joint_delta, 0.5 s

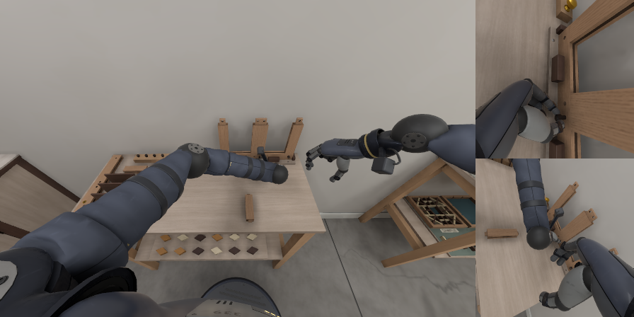R joints 111 61 -111 117 101 -46 -5, 479 -172 231, 0 0 -100, 54 84 0, 56, tips 15 11 125, 23 82 126, 6 82 125, -10 40 66, -22 39 59. L joints 73 -2 -112 62 -146 80 48, 672 22 38, 93 -8 -35, 16 -78 60, 2, tips 15 -34 124, 16 -58 125, 6 -44 67, -10 -41 60, -21 -40 55. Torso joints 766. Base. Head 12 47. Camera 128 16 617, 67 14 -73, 21 -98 0

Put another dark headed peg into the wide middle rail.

R500500500500500500500501t500500500i500500500m500500500r500500500l500500499 L500498501492501495496498t500499500i500501500m500500500r500500500l500500500 E501500
